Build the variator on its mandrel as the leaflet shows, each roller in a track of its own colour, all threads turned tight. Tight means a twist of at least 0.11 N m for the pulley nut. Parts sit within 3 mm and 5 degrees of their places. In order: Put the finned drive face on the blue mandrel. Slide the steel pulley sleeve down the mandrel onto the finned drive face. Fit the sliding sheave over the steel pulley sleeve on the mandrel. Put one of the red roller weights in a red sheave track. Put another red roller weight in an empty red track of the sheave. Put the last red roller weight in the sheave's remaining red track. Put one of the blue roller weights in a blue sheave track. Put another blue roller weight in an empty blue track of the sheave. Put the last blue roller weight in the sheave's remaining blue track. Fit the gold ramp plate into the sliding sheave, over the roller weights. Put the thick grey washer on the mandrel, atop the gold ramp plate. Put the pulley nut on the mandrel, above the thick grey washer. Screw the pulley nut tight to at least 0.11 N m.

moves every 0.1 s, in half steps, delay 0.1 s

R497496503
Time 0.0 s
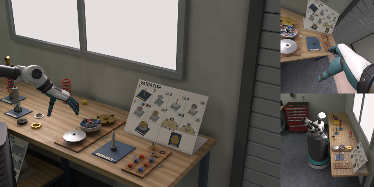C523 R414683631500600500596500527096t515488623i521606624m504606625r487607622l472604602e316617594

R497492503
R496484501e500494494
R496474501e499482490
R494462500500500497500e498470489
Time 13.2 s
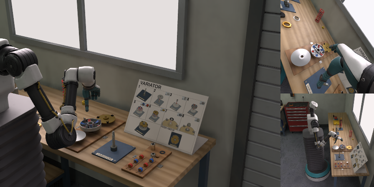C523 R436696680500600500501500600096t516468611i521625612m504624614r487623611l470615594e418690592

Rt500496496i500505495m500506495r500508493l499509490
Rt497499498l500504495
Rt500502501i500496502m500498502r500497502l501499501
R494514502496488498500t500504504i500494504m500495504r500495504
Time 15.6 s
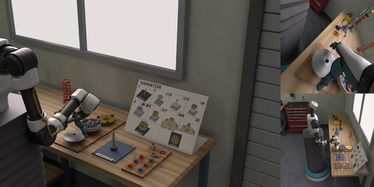C523 R414741685500600500414500551096t515469612i521624612m504624613r487625609l471620590e393699611

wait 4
R499498498
hold
hold
hold
R502512499t500505503i500495504m500496504r500496504l501495505
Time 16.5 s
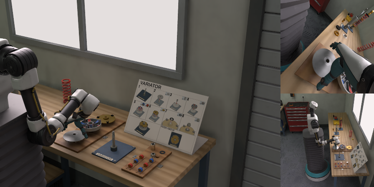C523 R414741685500600500414500551096t515469612i521624612m504624613r487625609l471620590e393699611

R503524497
R500524497i500494504m500495504r500495504l501495505
R500514500i500494504m500494504r500494504l500495504
R498506501t500501501i500495504m500494504r500494504l500495504
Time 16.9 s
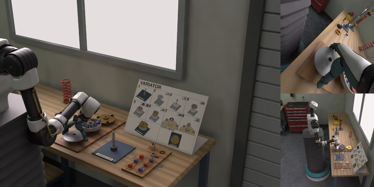C523 R415746685499600500414500551096t515474615i521618617m504619618r488619614l472613596e393699611

Rt500502501i500501500m500494504r500494504l500495504
Rt500503502i500501499m500494503r500495503l500495503
Rt500504502m500500499r500494503l500496503
Rt500504503r500495503l500494504
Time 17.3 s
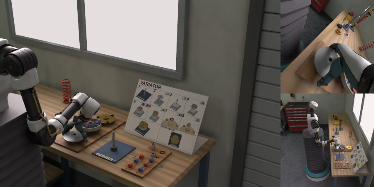C523 R415746685500600500414500551096t515478617i521618617m504615621r488612618l472607600e393699611

Rt500504503r500498501l500496503
Rt500504502r500501500l500496503
Rt500507503r500500499l500497502
Rt500507503l500497502
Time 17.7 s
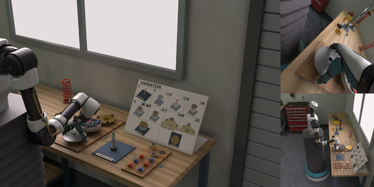C523 R415746685500600500414500551096t515483620i521619617m504616619r487613619l472602604e393699611

Rt500504502l500499500
Ri500498501r501500500l500499500
Rt500506502i500494503m500497501r500499500l500508495
Rt500515503i500490504m500495501r500498501
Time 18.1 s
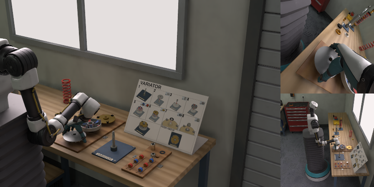C523 R415746685500600500414500551096t515485622i521618617m504616619r488613618l472602603e393699611

Rt500522504i499488505m500493502r500497501
hold
Rt500519503m501493502r500496501
hold
hold
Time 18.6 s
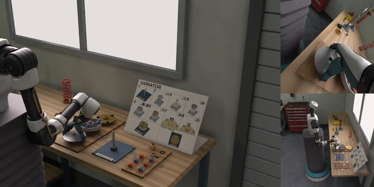C523 R415746685500600500414500551096t515490622i521617618m504615620r487612618l472608599e393699611

R499478498i500489504r501497501
R503458492
R520442474
R540438454
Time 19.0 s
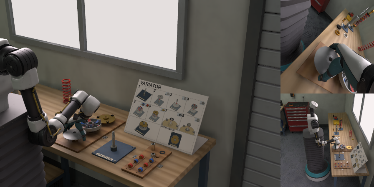C523 R416740683500600500414500551096t515489622i522616618m504615620r488611618l472608599e396698608

R563436442
R578440437
R589442441
R594448447
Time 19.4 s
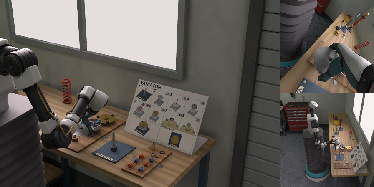C523 R431729671500600500414500550096t515489622i522616618m504615620r488611618l472608599e419690591

R601454457
R606460466
R610468480
R611478490
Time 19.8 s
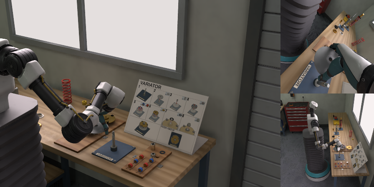C523 R452721663500600500414500551096t515489622i522616618m504615620r488611618l472608599e439673584

R591498498
R561512503
R530514503t499518503i499491503
R510506502
